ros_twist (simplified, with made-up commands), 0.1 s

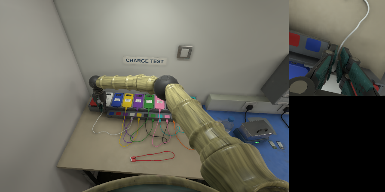R 843 155 883, -11 2 -99, 26 96 -1, 11. Base. Camera 130 -16 1675, 70 -14 -70, -19 -98 0

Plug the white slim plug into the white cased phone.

twist: {linear: {x: 0.013, y: -0.008, z: -0.001}, angular: {x: 0.00, y: 0.00, z: 0.00}}
gripper: {position: 0.000}
cmd_vel: {linear: {x: 0.000, y: 0.000}, angular: {z: 0.00}}
